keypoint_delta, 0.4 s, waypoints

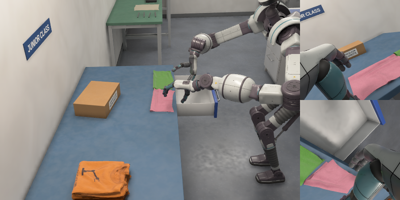R 151 978 1945, -86 36 -37, 49 78 -38, 88, tips 21 4 153, 30 113 154, 5 112 155. L 109 991 1712, -37 89 28, 89 42 -17, 88, tips 21 -4 153, 30 -113 155, 6 -113 154. Base. Camera 1892, -2 51 86, 100 4 0

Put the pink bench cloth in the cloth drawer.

R486470452506573582517529519t500499500i500501500m500501500 L433485526565497453564543521t500500500i500500500m500499500
